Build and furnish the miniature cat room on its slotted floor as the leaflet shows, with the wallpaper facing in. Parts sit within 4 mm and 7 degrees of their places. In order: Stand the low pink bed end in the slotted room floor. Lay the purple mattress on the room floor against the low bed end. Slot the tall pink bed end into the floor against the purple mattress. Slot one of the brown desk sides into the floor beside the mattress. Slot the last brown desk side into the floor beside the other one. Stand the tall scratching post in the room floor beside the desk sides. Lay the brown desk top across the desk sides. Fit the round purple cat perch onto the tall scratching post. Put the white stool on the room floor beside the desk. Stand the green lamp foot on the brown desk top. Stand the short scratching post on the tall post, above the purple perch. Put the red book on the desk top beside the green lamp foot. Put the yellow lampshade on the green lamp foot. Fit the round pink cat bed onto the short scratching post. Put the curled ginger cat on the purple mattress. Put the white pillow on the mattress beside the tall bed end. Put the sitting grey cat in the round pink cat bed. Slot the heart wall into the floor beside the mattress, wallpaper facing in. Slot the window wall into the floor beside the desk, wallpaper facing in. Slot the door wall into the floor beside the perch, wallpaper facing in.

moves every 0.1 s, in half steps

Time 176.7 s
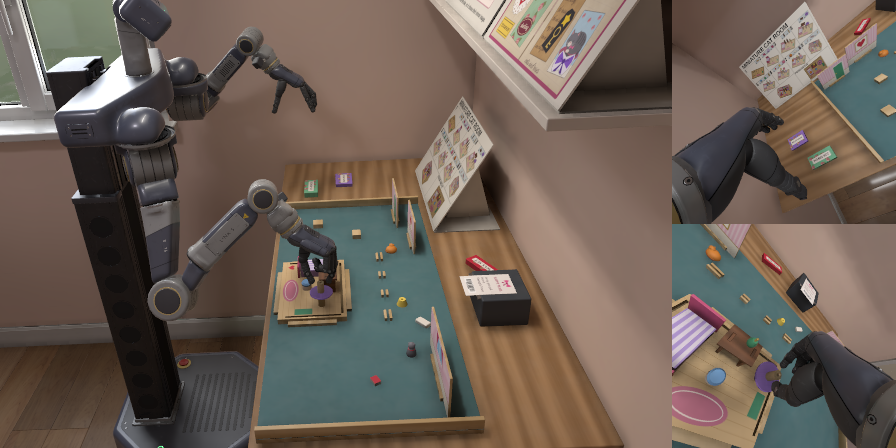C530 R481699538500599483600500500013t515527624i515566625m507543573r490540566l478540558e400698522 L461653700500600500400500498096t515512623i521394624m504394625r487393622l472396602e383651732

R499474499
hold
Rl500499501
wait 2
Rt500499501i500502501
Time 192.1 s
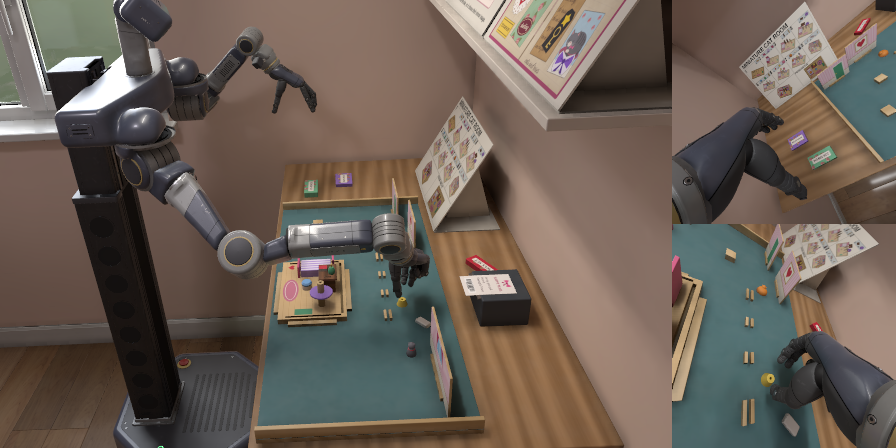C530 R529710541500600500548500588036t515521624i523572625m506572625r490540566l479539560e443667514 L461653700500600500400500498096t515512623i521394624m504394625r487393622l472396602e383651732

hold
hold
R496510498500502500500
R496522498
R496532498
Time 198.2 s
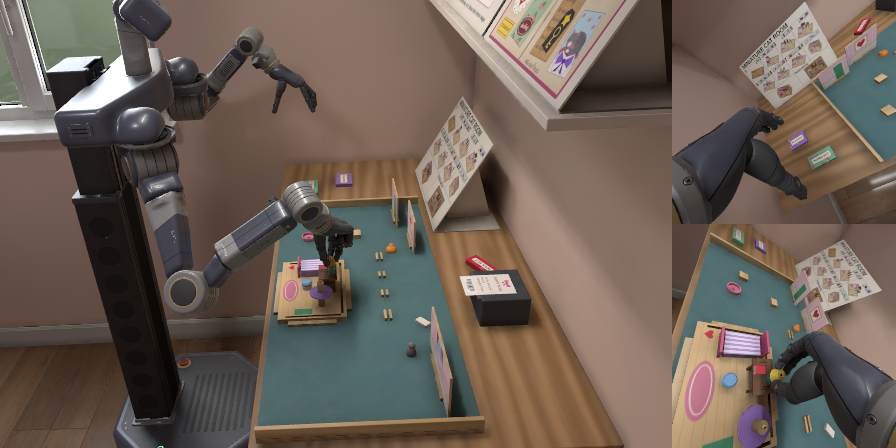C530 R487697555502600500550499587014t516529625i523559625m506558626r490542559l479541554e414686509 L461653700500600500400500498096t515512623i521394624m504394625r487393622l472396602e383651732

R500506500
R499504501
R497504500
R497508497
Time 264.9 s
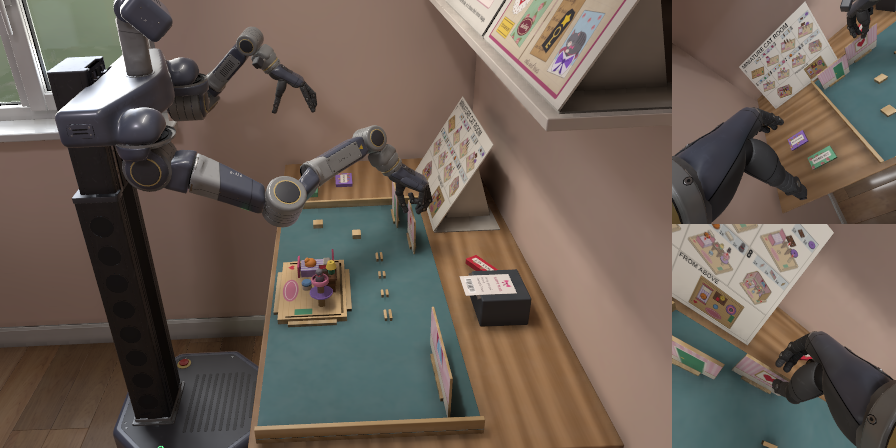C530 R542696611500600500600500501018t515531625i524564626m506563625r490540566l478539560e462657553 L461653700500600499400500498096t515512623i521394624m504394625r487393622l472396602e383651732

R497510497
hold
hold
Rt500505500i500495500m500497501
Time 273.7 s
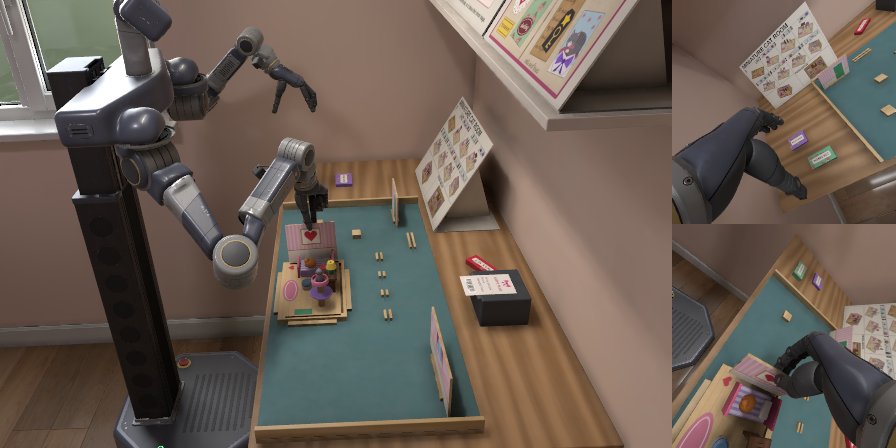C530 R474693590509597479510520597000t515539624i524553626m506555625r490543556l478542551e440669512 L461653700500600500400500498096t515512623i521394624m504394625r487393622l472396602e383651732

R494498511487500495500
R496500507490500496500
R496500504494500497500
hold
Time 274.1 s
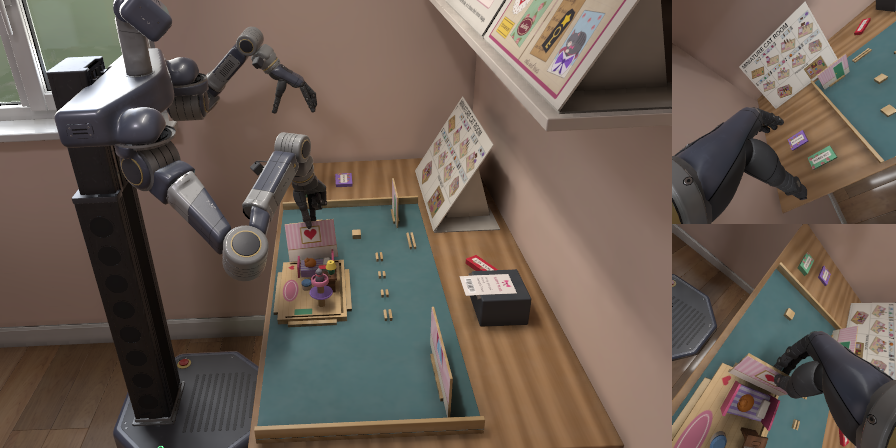C530 R473692592512595472510527596000t515539624i524553626m506555625r490543556l478542551e444666515 L461653700500600499400500498096t515512623i521394624m504394625r487393622l472396602e383651732

hold
R499498499
hold
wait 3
R501500499499498501500
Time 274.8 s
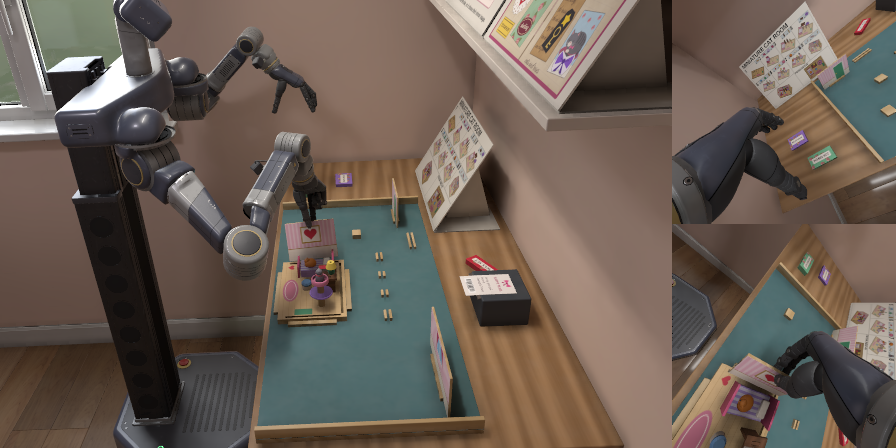C530 R473692592512595471510527596000t515539624i524553626m506555625r490543556l478542551e444666515 L461653700500600499400500498096t515512623i521394624m504394625r487393622l472396602e383651732

R504502499497496503500
R503506500
R499510499
R499510499
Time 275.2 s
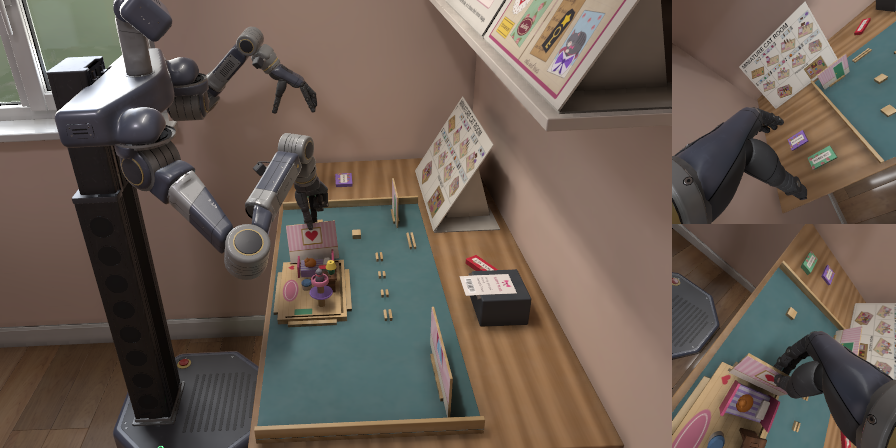C530 R474694592511595470509529595000t515539624i524553626m506555625r490543556l478542551e445666515 L461653700500600499400500498096t515512623i521394624m504394625r487393622l472396602e383651732

R499506499
R499504501
hold
R499498501503500500500
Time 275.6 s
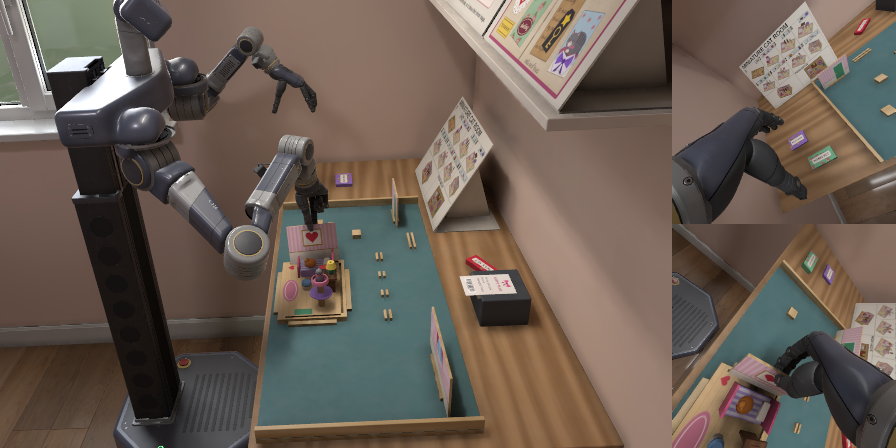C530 R474695592511595470509529595000t515539624i524553626m506555625r490543556l478542551e444667516 L461653700500600499400500498096t515512623i521394624m504394625r487393622l472396602e383651732

R497496497508500500500
R496496484520498500500
R495494472528498501500e441532462
R494494467530498499500
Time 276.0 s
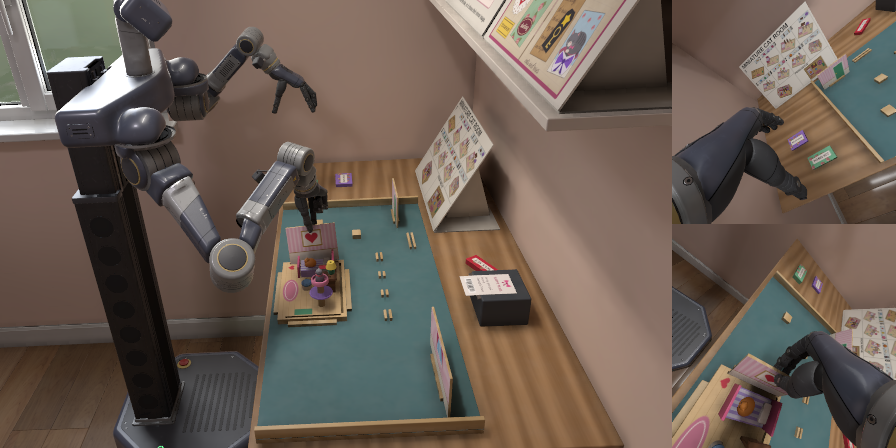C530 R474694589511598486508513599000t515539624i524553626m506555625r490543556l478542551e437671511 L461653700500600499400500498096t515512623i521394624m504394625r487393622l472396602e383651732

R494496470527498499500
R495498477523498501500
R496500482516498502500
R499504487510498504500
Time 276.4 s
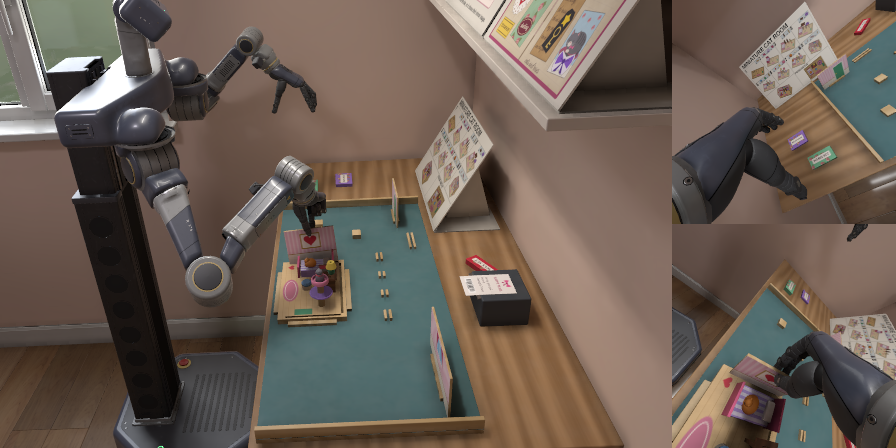C530 R473694586511599500506499600000t515539624i524553626m506555625r490543556l478542551e425678507 L461653700500600499400500498096t515512623i521394624m504394625r487393622l472396602e383651732

R503506492507498507500
R506508494504500507500
R507508493504500507500
R507508493504500507500
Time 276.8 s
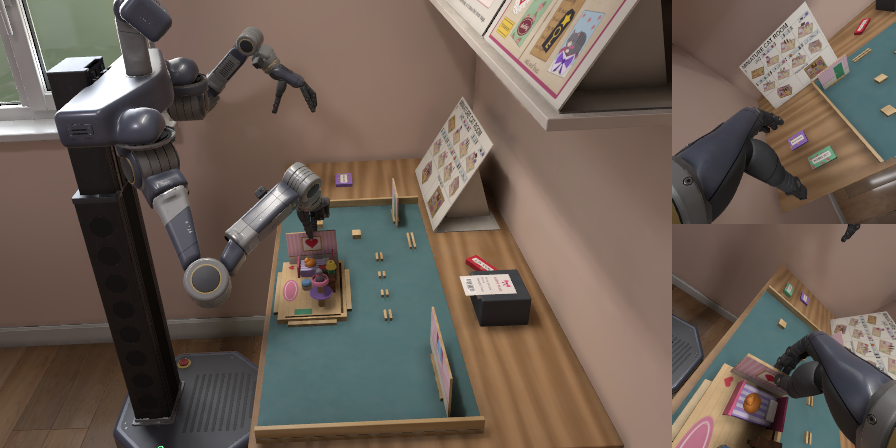C530 R474696584505600505505495600000t515539624i524553626m506555625r490543556l478542551e424679508 L461653700500600499400500498096t515512623i521394624m504394625r487393622l472396602e383651732

R506506494504500504500
hold
hold
R499500499
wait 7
Rt502508497i499496498m500496498
Rt499500500i500499500m500499500
Rt500499500i500501500m500502500
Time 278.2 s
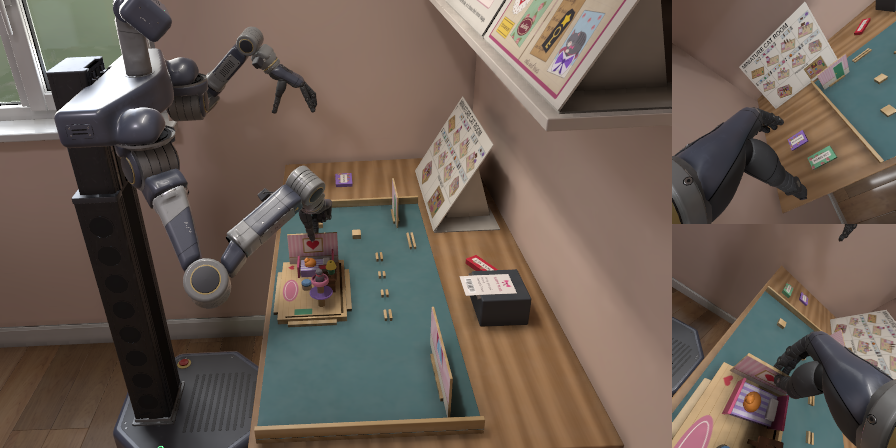C530 R475697584504600506506494600002t515537624i525554626m507555626r490543556l478542551e424680508 L461653700500600499400500498096t515512623i521394624m504394625r487393622l472396602e383651732

Rt500498500i500503500m500503500
Rt500497500i500504500m500504500
Rt500492500i500510500m500507500r500499502l500499501
R497500500t500494500i499508500r500497503l500500503
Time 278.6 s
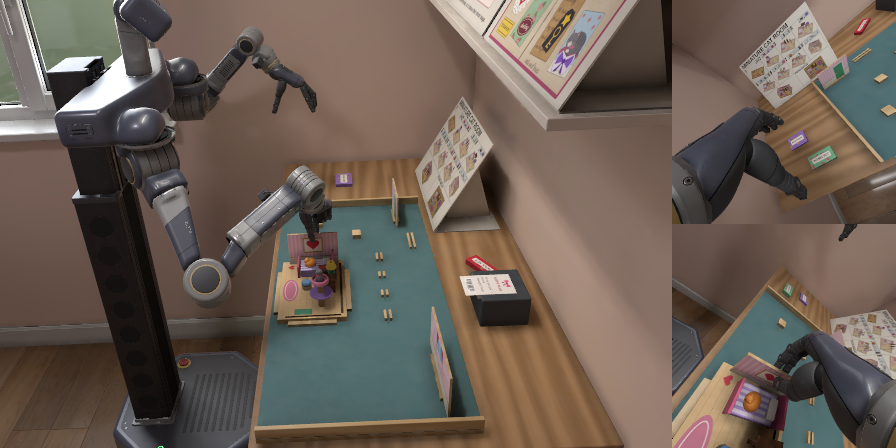C530 R475697584504600506506494600014t515532625i524561626m506561625r490542557l478541552e424680508 L461653700500600499400500498096t515512623i521394624m504394625r487393622l472396602e383651732

Ri499505500r500498506l500499503
Rr500499504l501498506
Rr500500503
R499492499r500500502l500500503
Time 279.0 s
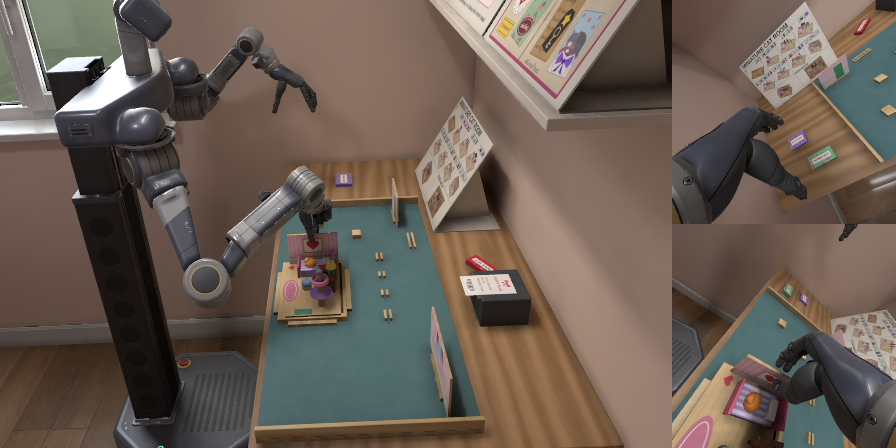C530 R475697584504600506506494600018t515530624i524563626m506563625r490540562l478539557e424680508 L461653700500600499400500498096t515512623i521394624m504394625r487393622l472396602e383651732

R499480499r500500502l500500502
R503468494500502500500r500500502
R507462485499506501500r500500502
R519466465499514501500r500500502
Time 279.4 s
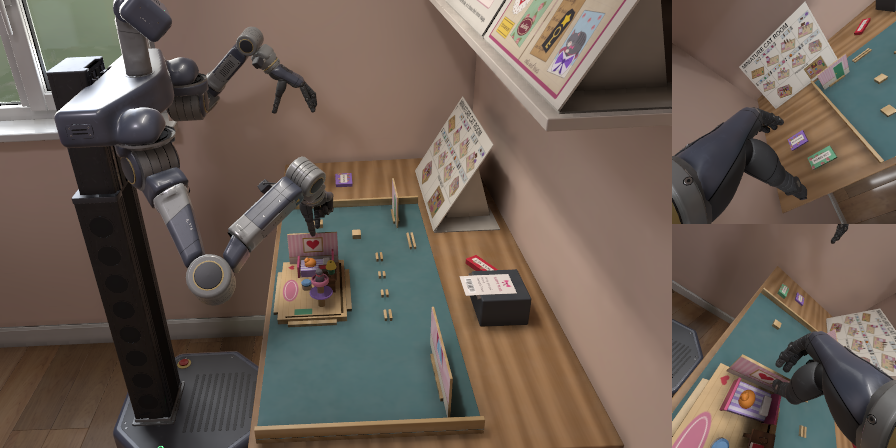C530 R477690582503600505509494599019t515530624i524563626m506563625r490540564l478539559e426677507 L461653700500600499400500498096t515512623i521394624m504394625r487393622l472396602e383651732

R537478440497524503500r500500502l501500501e495478477
R547488422496532501500e488478473
R553494414493536501500
R554498412493536501500
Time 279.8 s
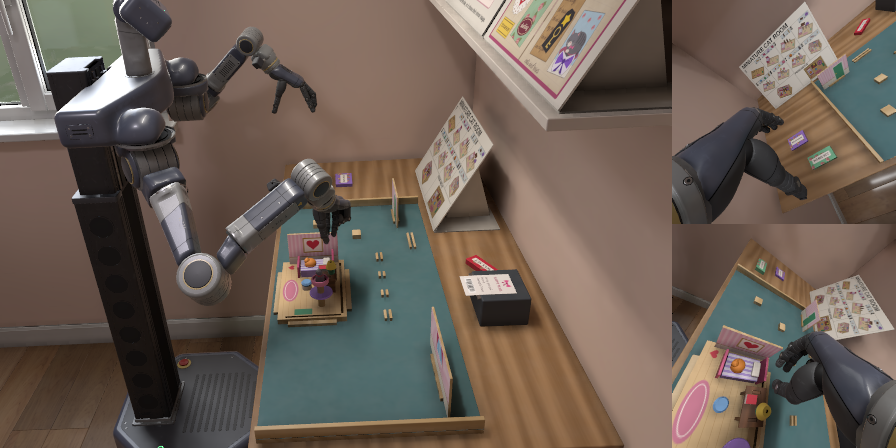C530 R486688567503600502529498596019t515530624i524563626m506563625r490540566l479539560e424673502 L461653700500600500400500498096t515512623i521394624m504394625r487393622l472396602e383651732

R554500412494536500500
R554502412494538500500
R553500411494538500500e495480483
R552498412493536498500
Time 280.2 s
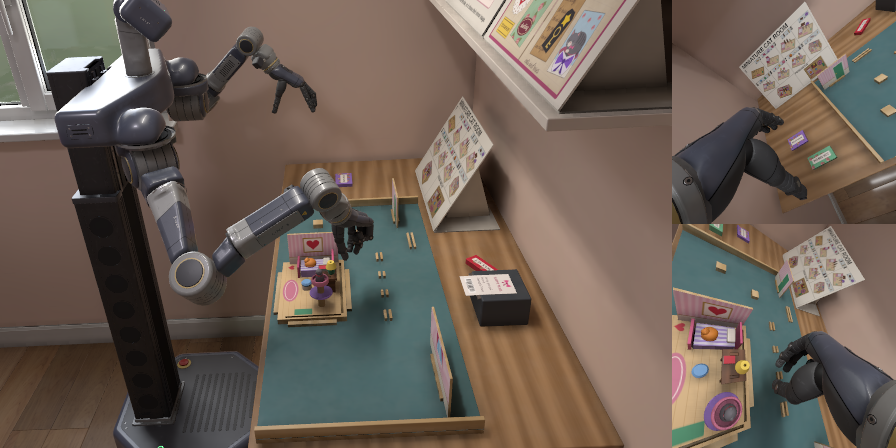C530 R500688545501600497558502582019t515530624i524563626m506563625r490540566l479539560e422670498 L461653700500600500400500498096t515512623i521394624m504394625r487393622l472396602e383651732

R553500414493536498500
R554500412493538498500
R556500414493536496500
R553500414493536496500e512476492
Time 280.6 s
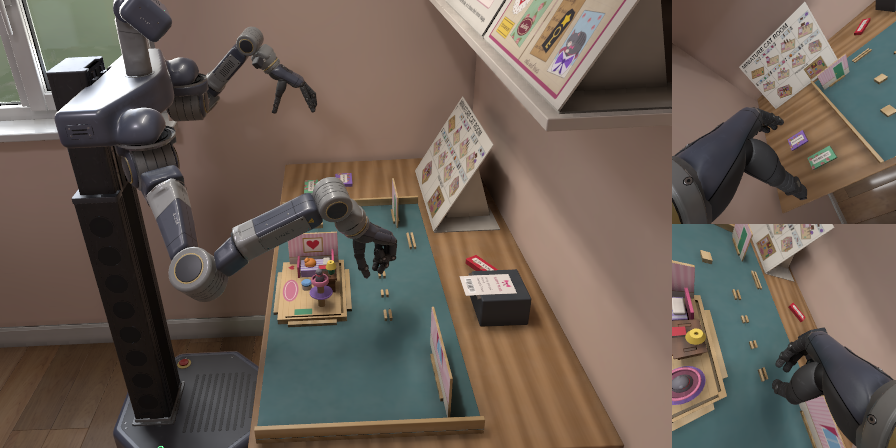C530 R512689526501600492578504563019t515530624i524563626m506563625r490540566l479539560e423666497 L461653700500600500400500498096t515512623i521394624m504394625r487393622l472396602e383651732

R553500414493536496500
R553498414493536496500
R554498415493536496500
R554500415492538494500
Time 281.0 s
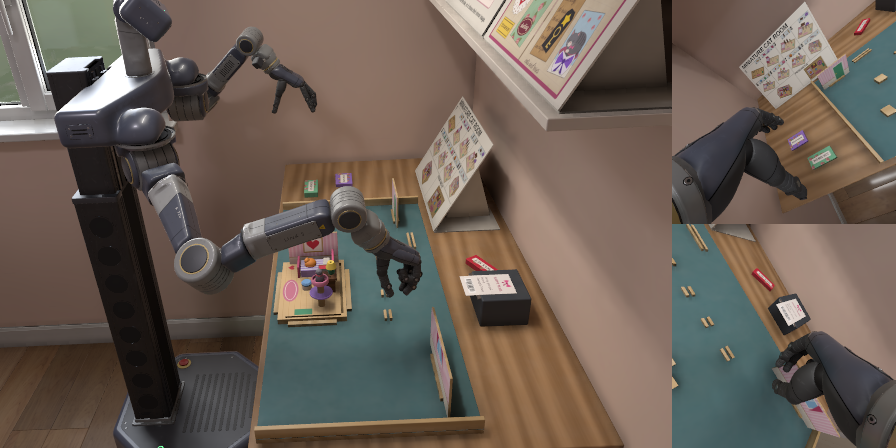C530 R524688507500599487592505539019t515530624i524563626m506563625r490540566l479539560e427661496 L461653700500600500400500498096t515512623i521394624m504394625r487393622l472396602e383651732

R554500415492538494500e528470503
R554500415492536494500
R553498416493534493500
R545500429493530493500
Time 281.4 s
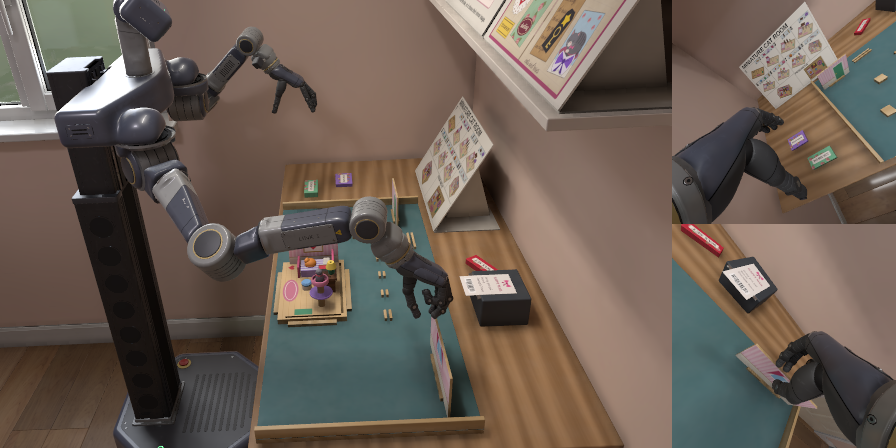C530 R536689488499598482599503513019t515530624i524563626m506563625r490540566l479539560e434654498 L461653700500600500400500498096t515512623i521394624m504394625r487393622l472396602e383651732

R535498444494524494500
R523498464496516496500
R512498480496508496500
R504500493
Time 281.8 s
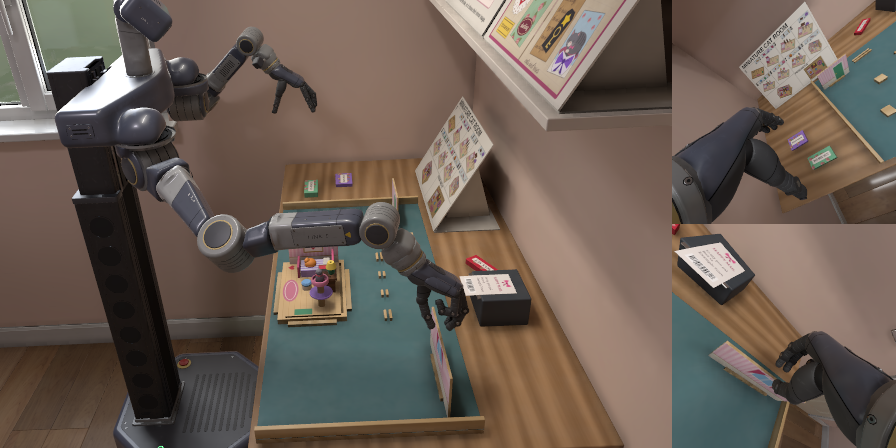C530 R541689481500598479600500502019t515530624i524563626m506563625r490540566l479539560e439651500 L461653700500600500400500498096t515512623i521394624m504394625r487393622l472396602e383651732

hold
R499498501500500500500
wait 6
R496498501
hold
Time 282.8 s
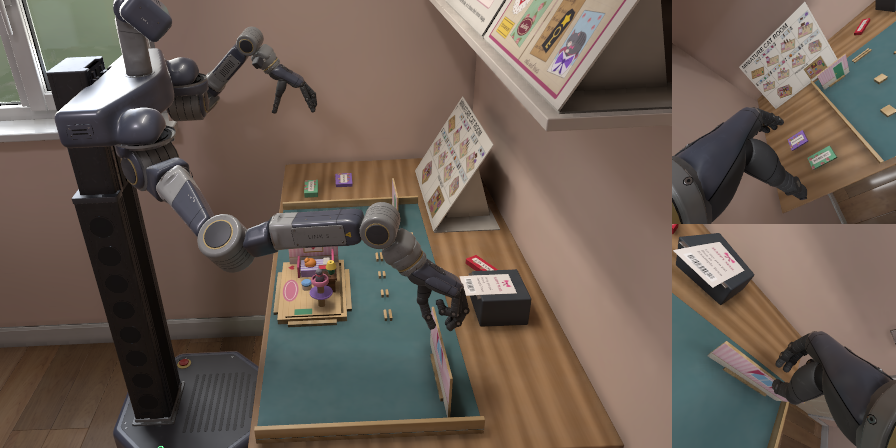C530 R541689481500598479600500502019t515530624i524563626m506563625r490540566l479539560e439651500 L461653700500600500400500498096t515512623i521394624m504394625r487393622l472396602e383651732

hold
hold
R499510499500502500500
R500522497
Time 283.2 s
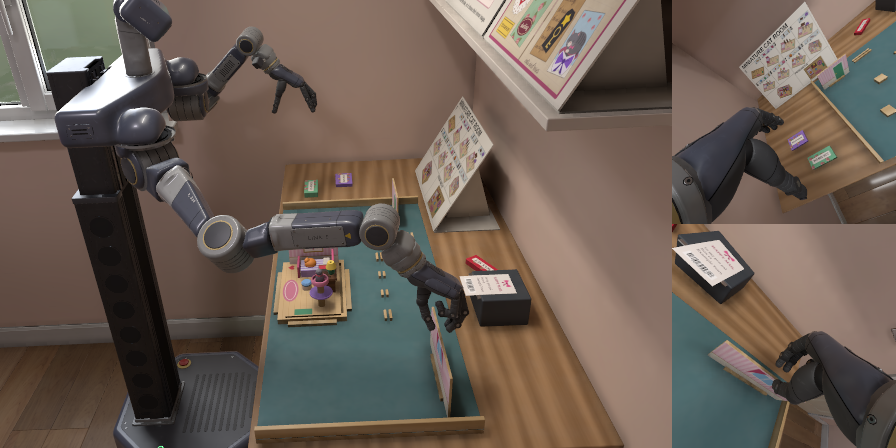C530 R540690481500598479600501501019t515530624i524563626m506563625r490540566l479539560e439651500 L461653700500600500400500498096t515512623i521394624m504394625r487393622l472396602e383651732

R500530497
R499532499
R497526500
R497518500
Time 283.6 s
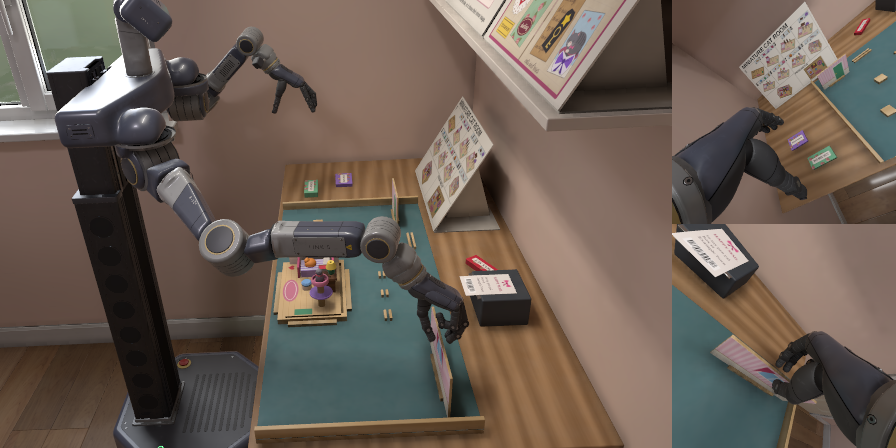C530 R541696480500598479600500501019t515530624i524563626m506563625r490540566l479539560e439654501 L461653700500600500400500498096t515512623i521394624m504394625r487393622l472396602e383651732

R497510500
hold
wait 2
Rt500505500i500494500m500495500
hold
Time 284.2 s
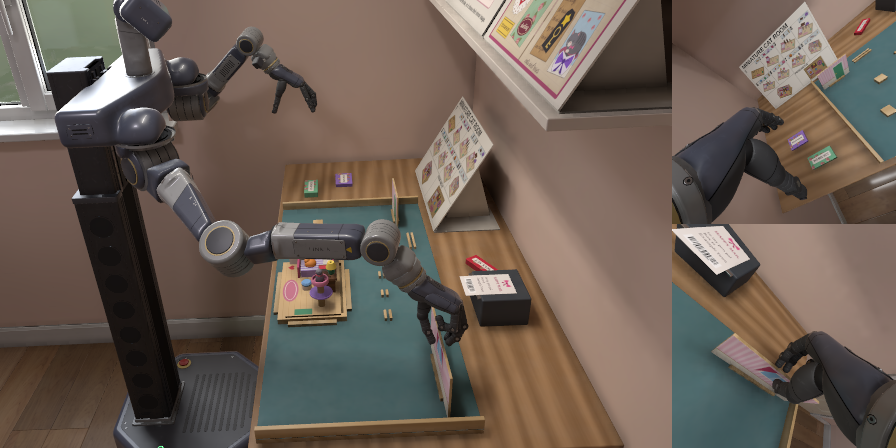C530 R541698480500598479600501501014t515532624i524561626m506561626r490540566l479539560e439655502 L461653700500600500400500498096t515512623i521394624m504394625r487393622l472396602e383651732

Rt500505500i500493500m500494500
Rt500505500i500493500m500494500
Rt500504500i500493500m500494500
Rt500505500i500494499m500494500
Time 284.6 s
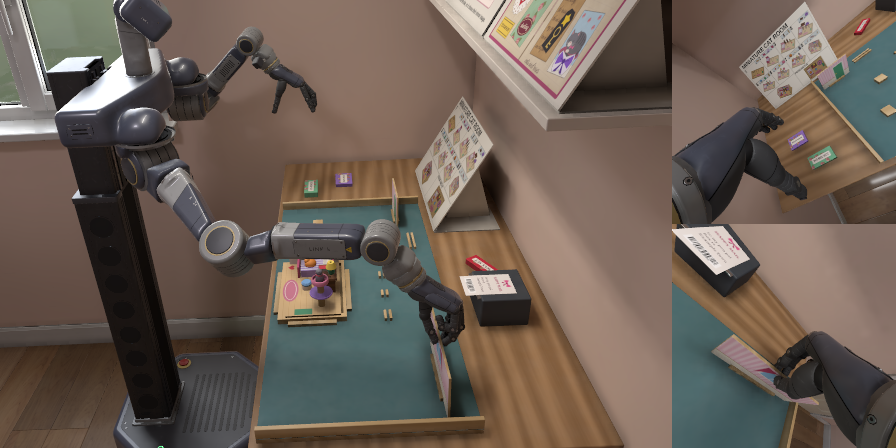C530 R541697480500598479600500501003t515536625i524554627m507554626r490540566l479539560e439655502 L461653700500600500400500498096t515512623i521394624m504394625r487393622l472396602e383651732

Rt500503499m500498499
Rt501511496i498495497m499497497r500500498l500500498
Rt502517493i498492496m499495496r500500497
Rt502518493i497491496m499493496l501500497
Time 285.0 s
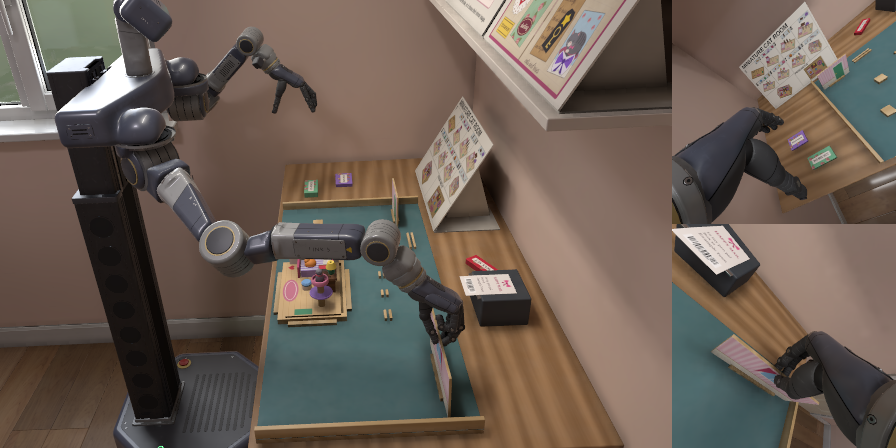C530 R541698480500598479600501501000t515538624i524553626m506554625r490540564l479539558e439655502 L461653700500600500400500498096t515512623i521394624m504394625r487393622l472396602e383651732

R499494501r500500497
R499486501i497490496r500500497l501500498
R499476501l500500498
R497472500r500500497l500500498e503482494
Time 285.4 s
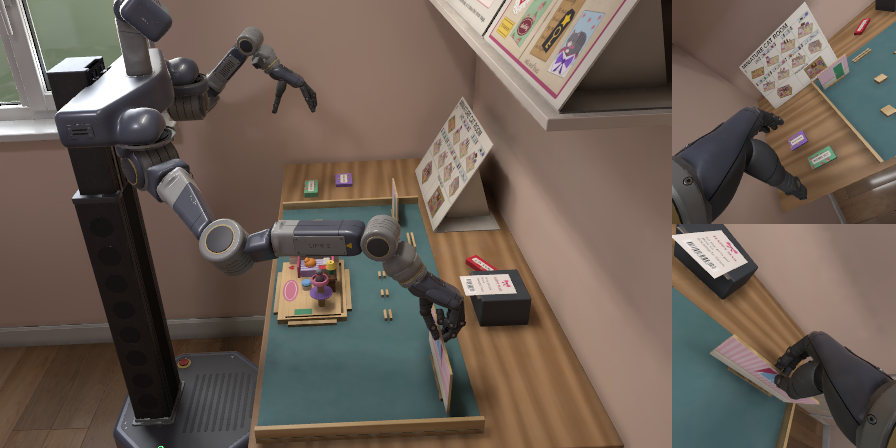C530 R541694481500598479600500501000t515538624i524553626m506554625r490540561l479540555e439654501 L461653700500600500400500498096t515512623i521394624m504394625r487393622l472396602e383651732

R497470500
R497472500r500501497l500500498
R499482501
R497492500r500501498l500501498
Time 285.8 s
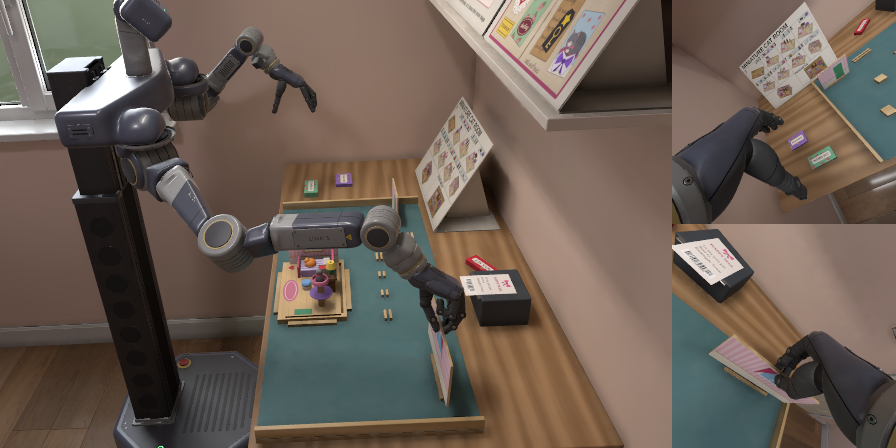C530 R541690480500598479600500501000t515538624i524553626m506554625r490541558l479540553e439651500 L461653700500600500400500498096t515512623i521394624m504394625r487393622l472396602e383651732

hold
hold
R491498514r499501499l500501499
R482498531500500503500
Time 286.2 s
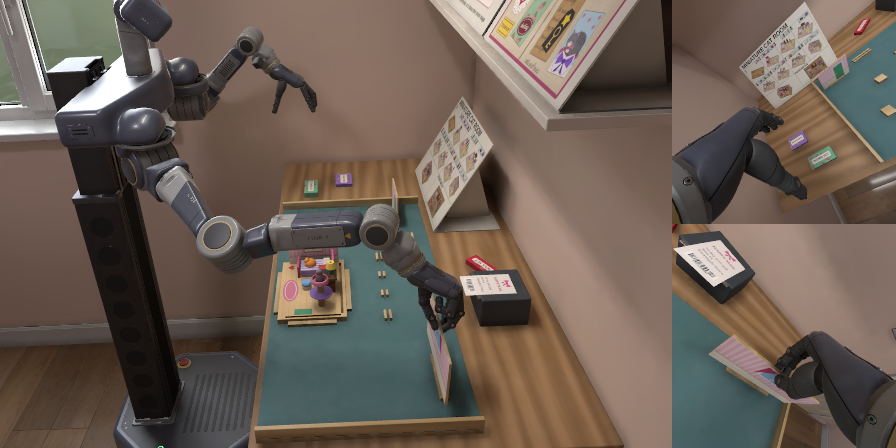C530 R540690482500598479600501501000t515538624i524553626m506554625r490542557l478541552e438652500 L461653700500600500400500498096t515512623i521394624m504394625r487393622l472396602e383651732

R470500553498500507500
R462500573497502508500r500502499l500501499
R456500587498502510500e483514494
R453500592500500511500e492510497
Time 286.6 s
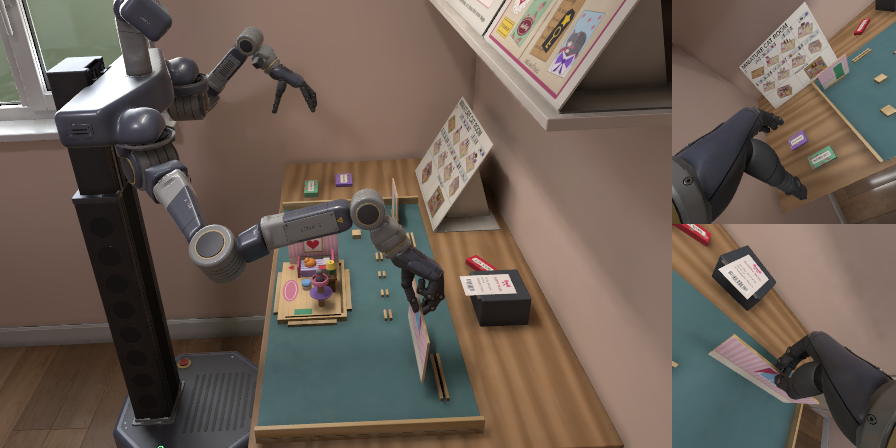C530 R532690498493597478600507500000t515538624i524553626m506554625r490543556l478542551e434656498 L461652700500600500400500498096t515512623i521394624m504394625r487393622l472396602e383651732

R451500594498500513500e497510503
R451500596498502513500e504508507
R451500596498502513500e510506510
R451502596498500513500e514508514
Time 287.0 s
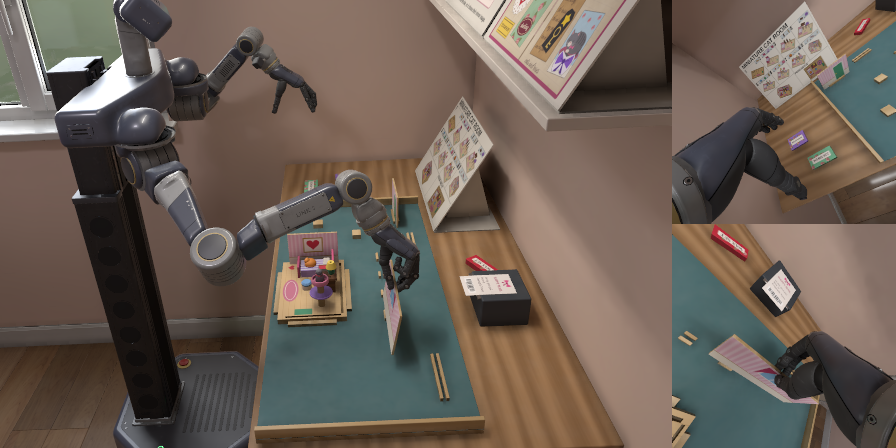C530 R521690519485596476599515499000t515538624i524553626m506554625r490543556l478542551e434658499 L461653700500600500400500498096t515512623i521394624m504394625r487393622l472396602e383651732

R453500595498500513500e521504519
R453500595498502513500e526500522
R453500595498502513500e529500525
R451500594500500511500e532500530
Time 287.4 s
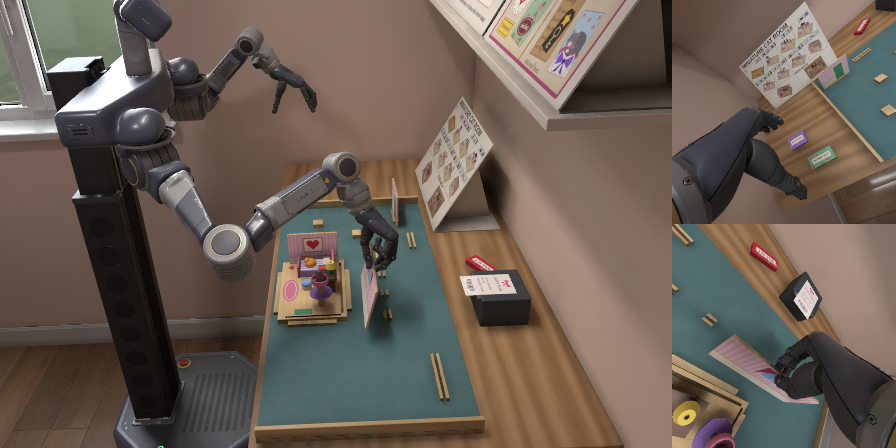C530 R510691540477594475597523498000t515538624i524553626m506554625r490543556l478542551e439659503 L461653700500600500400500498096t515512623i521394624m504394625r487393622l472396602e383651732

R453500592500500511500
R456500587498500510500
R465500567498500510500
R473500547498502507500
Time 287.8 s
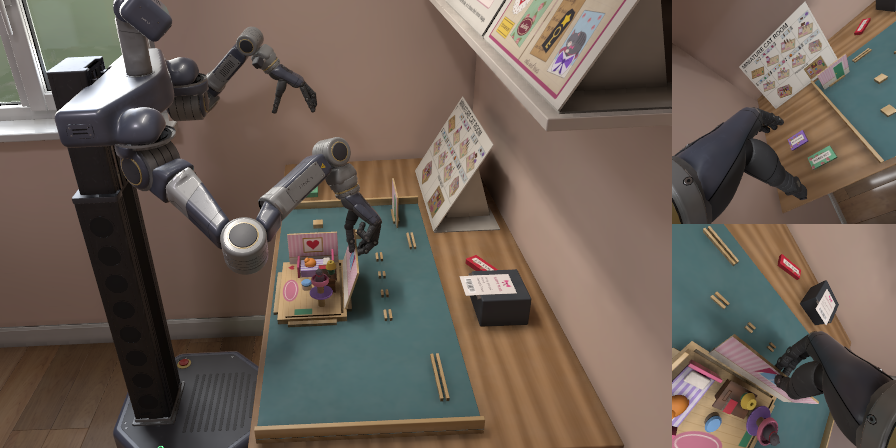C530 R502691556471592474595530498000t515538624i524553626m506554625r490543556l478542551e445659511 L461653700500600499400500498096t515512623i521394624m504394625r487393622l472396602e383651732

R485500528
R491498514500500503500
hold
R497498500
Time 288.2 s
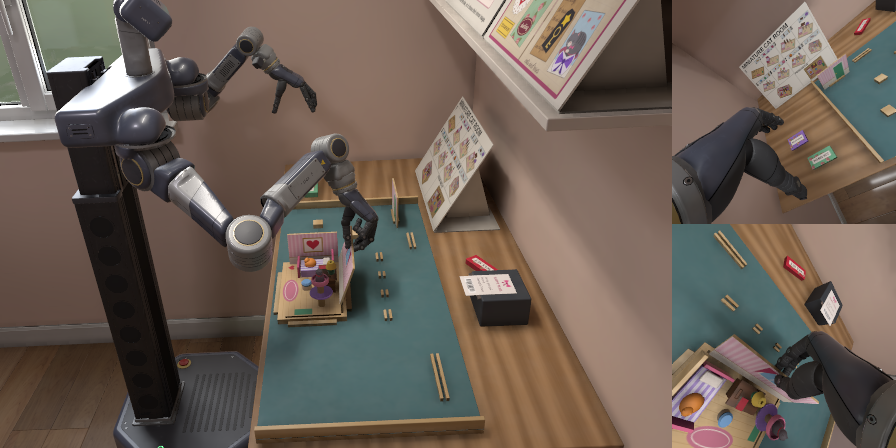C530 R500691559469591474595531497000t515538624i524553626m506554625r490543556l478542551e447659513 L461653700500600499400500498096t515512623i521394624m504394625r487393622l472396602e383651732

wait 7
R499500499
hold
hold
hold
R497504497
R497512497
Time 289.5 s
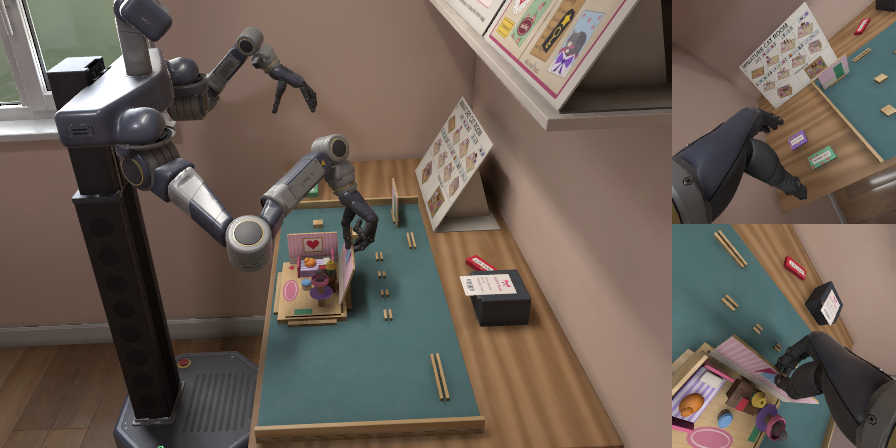C530 R500691559469591474595531497000t515538624i524553626m506554625r490543556l478542551e447660513 L461653700500600499400500498096t515512623i521394624m504394625r487393622l472396602e383651732

R496514498
R496512498
R499508499
R499506499e501496499
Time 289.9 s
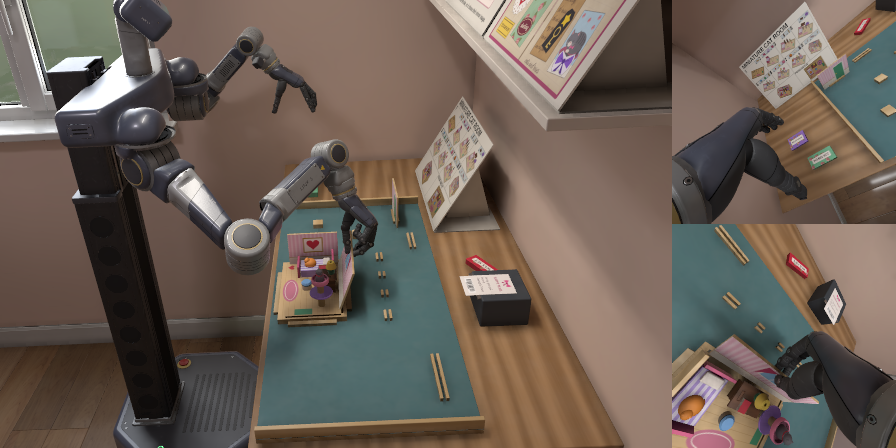C530 R500694559469591474595531497000t515538624i524553626m506554625r490543556l478542551e446661513 L461653700500600499400500498096t515512623i521394624m504394625r487393622l472396602e383651732

R501504499
hold
R500498500500500497500
R494498500500500492500
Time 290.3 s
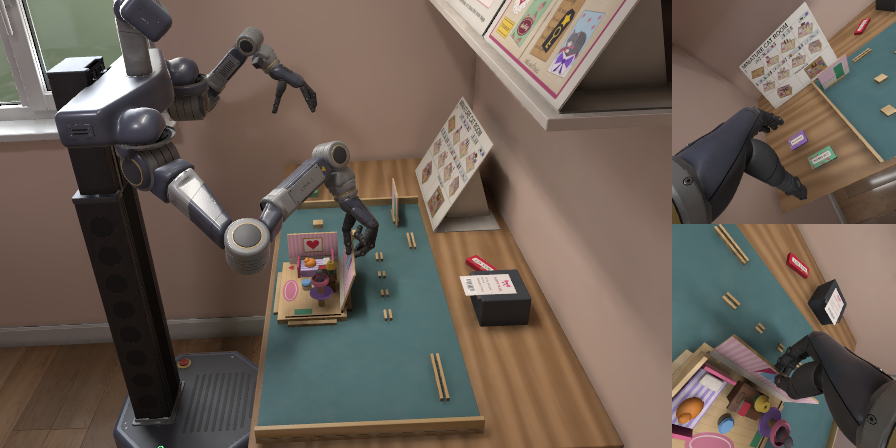C530 R501695559470592474595531497000t515538624i524553626m506554625r490543556l478542551e446661513 L461653700500600499400500498096t515512623i521394624m504394625r487393622l472396602e383651732

R483496500499500482500
R472494499499498473500
R467494501499498470500
R470496504501498472500
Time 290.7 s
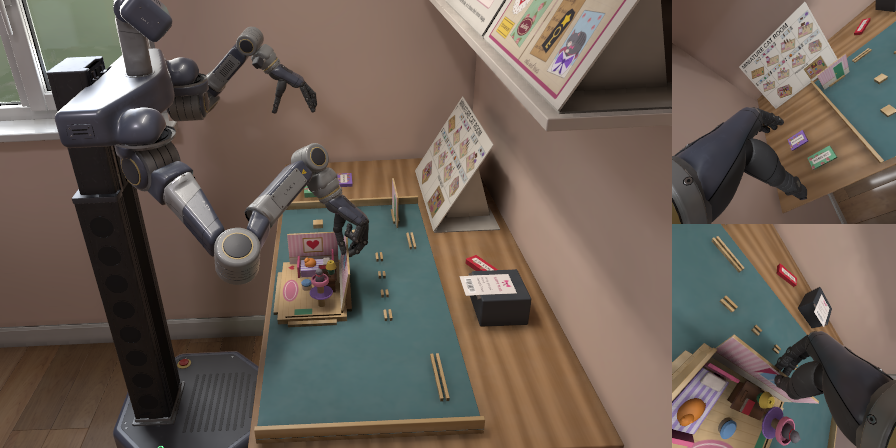C530 R497694559487595473599513498000t515538624i524553626m506554625r490543556l478542551e440665509 L461653700500600499400500498096t515512623i521394624m504394625r487393622l472396602e383651732

R477498505501498477500
R482502504502498484500
R487504501503498492500
R492504497504500496500
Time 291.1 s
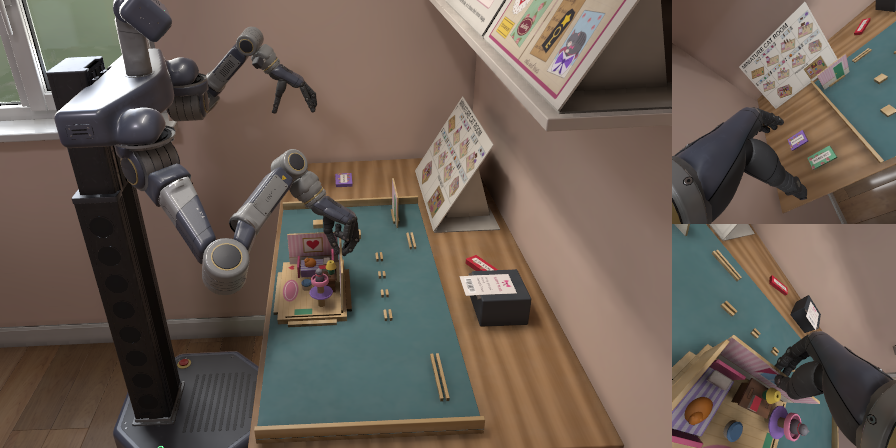C530 R493695560500597474600500500000t515538624i524553626m506554625r490543556l478542551e434669506 L461653700500600499400500498096t515512623i521394624m504394625r487393622l472396602e383651732

R494506494506500494500
R493508493506498494500e476506487
R493508490504500496500
R493506490504500496500
